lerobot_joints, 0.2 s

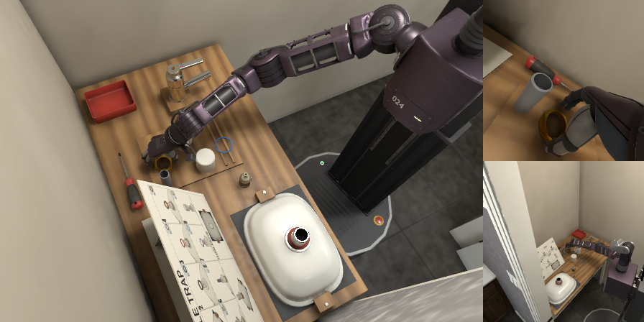R joints 51 37 -47 50 31 -54 44, 630 -382 34, 0 0 -100, 85 -52 0, 64, tips 13 1 104, 20 78 106, 5 78 105, -8 34 55, -18 33 50. Torso joints 698. Camera 791 102 1021, -32 -31 -90, -77 63 6
{"j1.pos": 50.9, "j2.pos": 37.4, "j3.pos": -46.9, "j4.pos": 50.4, "j5.pos": 31.5, "j6.pos": -53.8, "j7.pos": 44.5, "grip.pos": 79, "thumb_x.pos": 12.7, "thumb_y.pos": 1.2, "thumb_z.pos": 104.4, "index_x.pos": 20.0, "index_y.pos": 77.7, "index_z.pos": 105.6, "middle_x.pos": 5.3, "middle_y.pos": 78.0, "middle_z.pos": 105.5, "ring_x.pos": -8.2, "ring_y.pos": 33.6, "ring_z.pos": 55.3, "little_x.pos": -18.0, "little_y.pos": 32.8, "little_z.pos": 49.8, "t1.pos": 698.1}

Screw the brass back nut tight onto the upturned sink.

{"j1.pos": 50.7, "j2.pos": 36.5, "j3.pos": -47.0, "j4.pos": 48.3, "j5.pos": 31.2, "j6.pos": -52.2, "j7.pos": 44.1, "grip.pos": 71, "thumb_x.pos": 12.7, "thumb_y.pos": 5.5, "thumb_z.pos": 104.4, "index_x.pos": 20.0, "index_y.pos": 77.9, "index_z.pos": 105.6, "middle_x.pos": 5.4, "middle_y.pos": 76.8, "middle_z.pos": 105.0, "ring_x.pos": -8.2, "ring_y.pos": 33.7, "ring_z.pos": 54.8, "little_x.pos": -17.8, "little_y.pos": 32.8, "little_z.pos": 49.9, "t1.pos": 698.2}
